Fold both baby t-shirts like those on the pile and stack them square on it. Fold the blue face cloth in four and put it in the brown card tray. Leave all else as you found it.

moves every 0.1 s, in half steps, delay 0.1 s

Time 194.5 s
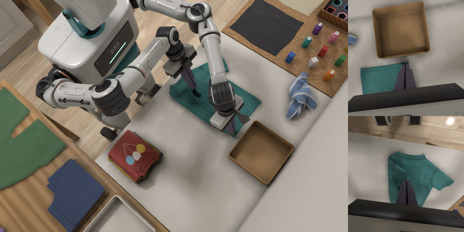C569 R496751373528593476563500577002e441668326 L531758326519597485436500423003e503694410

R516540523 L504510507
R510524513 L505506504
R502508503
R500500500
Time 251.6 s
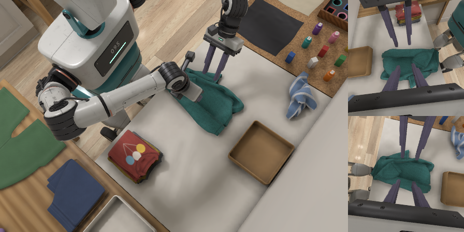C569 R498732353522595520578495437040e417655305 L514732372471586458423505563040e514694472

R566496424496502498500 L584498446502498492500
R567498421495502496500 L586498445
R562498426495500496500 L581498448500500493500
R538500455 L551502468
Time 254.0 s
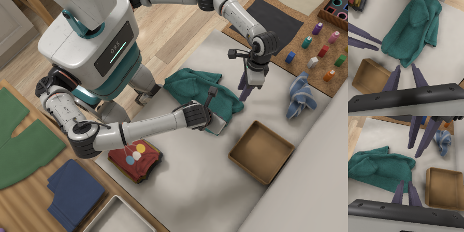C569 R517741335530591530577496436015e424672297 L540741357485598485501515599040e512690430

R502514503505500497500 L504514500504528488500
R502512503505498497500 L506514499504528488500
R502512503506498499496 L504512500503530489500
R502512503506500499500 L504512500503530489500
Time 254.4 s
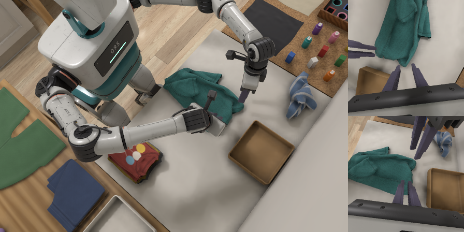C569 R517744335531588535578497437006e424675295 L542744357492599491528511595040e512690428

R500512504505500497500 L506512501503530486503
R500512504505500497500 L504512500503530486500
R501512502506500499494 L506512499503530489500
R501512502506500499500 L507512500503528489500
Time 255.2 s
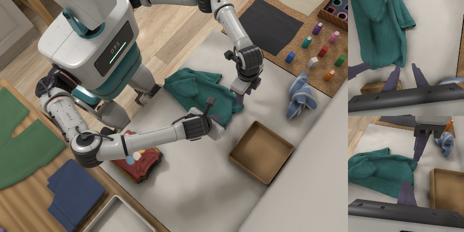C569 R518749337533585541577500437000e423680292 L543749357506600496563500578043e512691429

hold
hold
hold
R498506501 L492506491500500500485e497494495
R498510504e501498502 L486512481500500500471
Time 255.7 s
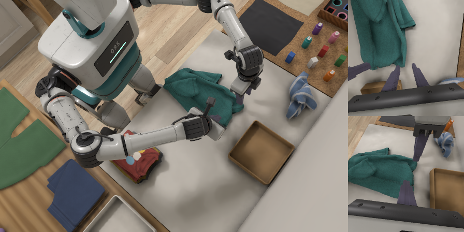C569 R518749337534585541577500437000e423680292 L543749357505600495563500577043e512691429

R497514502e500500500 L484514477
R497514502e499502498 L486518481500500500460
R498518501e502506499 L490520487500500500460
R500518500e502508499 L495520491
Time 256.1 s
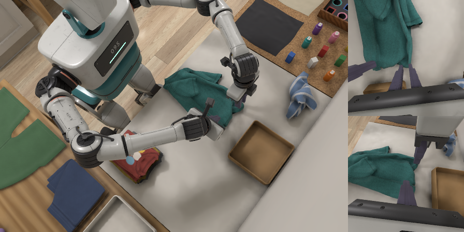C569 R517752337534585541577500437000e423680292 L540753352505600496563500577009e511691426

R500520500e503512498 L497524495
R502522499e504510500 L499528498
R502522499 L500528500
R502522499 L500526500
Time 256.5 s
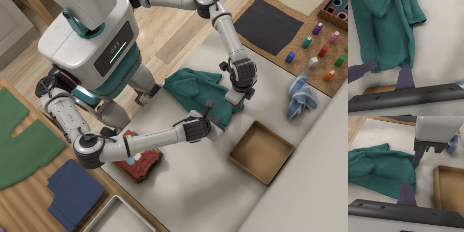C569 R517757337533585541578500437000e424682292 L539758351505600496563500577000e511694425

R503518498 L500520500
R505516497 L500516500
R505512497 L500512500
R506510494 L502508499
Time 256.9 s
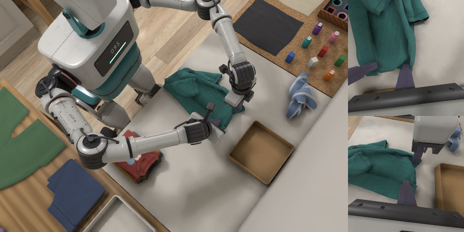C569 R518760337534585541577500437000e425685292 L539762351505600496563500577000e512696425

R512510488 L509504499
R516510483 L512504497
R515510482 L517504497
R515510482 L521502499
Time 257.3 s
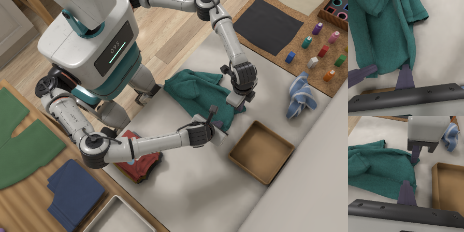C569 R521760334534585541578500437000e426686293 L541763351505600495563500577000e511696425

R512510485 L523504502
R506510491 L523504507
R503510493 L525502510
R503510493 L529504513
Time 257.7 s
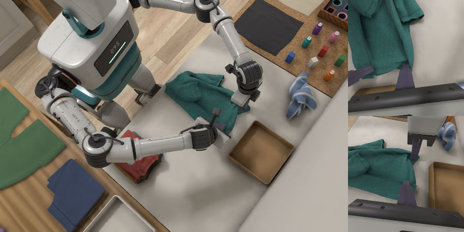C569 R523760332534585541578500437000e427688294 L545763352505600495563500577000e511697423

L531504516
R500510496 L529504517
L520504513
hold
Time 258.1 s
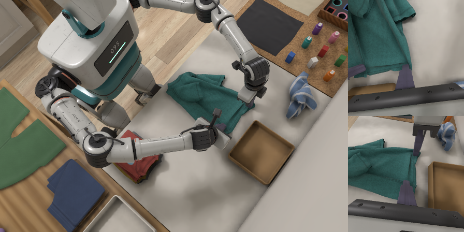C569 R523760332534585541578500437000e428688294 L551763355505600495564500577000e511697423

hold
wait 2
L510502508
L516502514
L519502519
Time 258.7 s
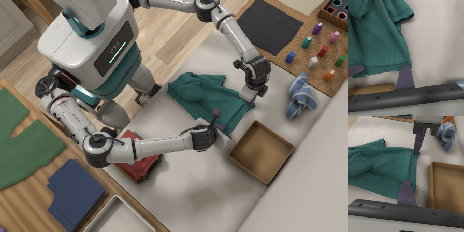C569 R523760332534584541577500437000e428688294 L552763356505600495564500577000e511697424

L518500522
R500502496 L520492525
R498492497 L521480527500500500510
R493470504 L507462526
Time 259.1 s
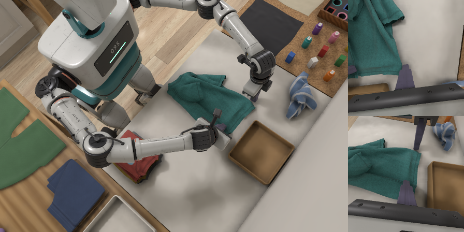C569 R523760331534585541577500437000e428688294 L556761361505600496563500577000e512697427

R487448510 L490448525500500500520
R480440517 L476444526
R471450522 L468452529500500500524
R467470527e476462496 L465470531501500502500
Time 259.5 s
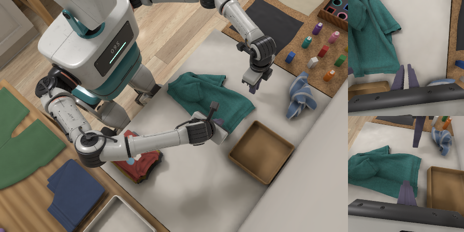C569 R521751333534585541577500437000e425682293 L555752366506600495563500577012e514692434

R465488531e479468497 L462486530502500503504
R462498538499500503500e481476495 L461494531503500505500
R458498542e482476497 L456496535505500504504
R453498550 L452496537
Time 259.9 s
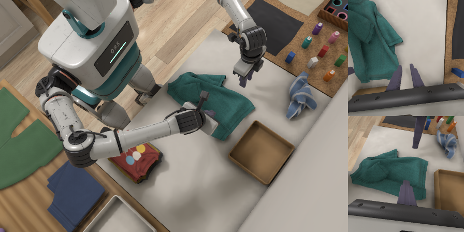C569 R513747340533585540577500436000e420675292 L546747373504600496563500577028e515690445

R448498556498500501500 L450496538502500503504
R442500562 L446498538503500505500
R439500568499498503500 L443498540503500505504
R435500573499498503500 L438498541
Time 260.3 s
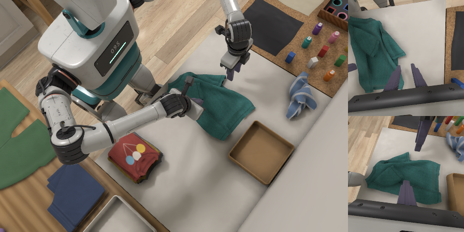C569 R500746355533586539577499436000e415668293 L534747382502600499563500577040e515689455

R436500572e490450530 L440500540502500503500
R460500546e494464525 L462500526
R485500514e498490508
Re502504499
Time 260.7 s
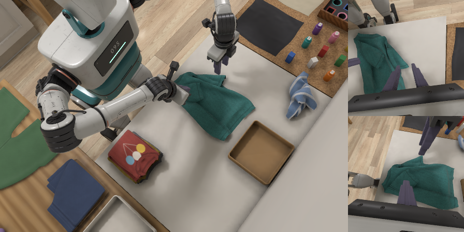C569 R489746367532586539577500437000e413659298 L523746389501600499563500577040e515690463

R502500499 L502500499501500502500
L500500500
hold
hold
R496516509 L504524495
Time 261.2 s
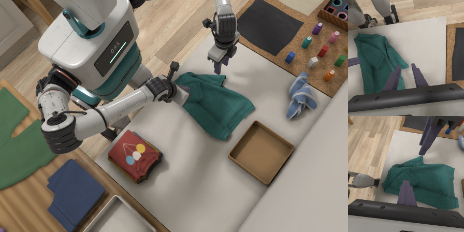C569 R489746367532586539578500437000e413659297 L524746389500600500563500577040e515690463

R494534518 L509546492
R494540518 L510552494
R496536512 L507546496e502512499
R495534508 L502540499
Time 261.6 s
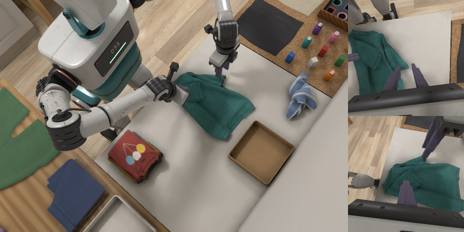C569 R488752369532586539578500437000e416659300 L525754388500600500563500577040e515693462

R497532502 L500534500
R498526501 L500528500
R498520501 L500520500500500500491
L499512498
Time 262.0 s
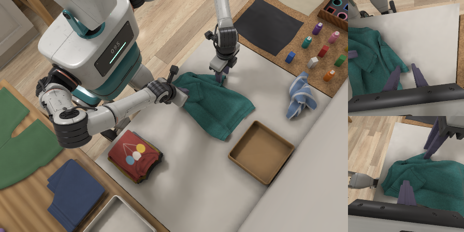C569 R487759370532586539578500437000e419661301 L525761388500600500563500577040e516695462

L498506497500500500482
L494506494
L494506494502500499481
L494506494
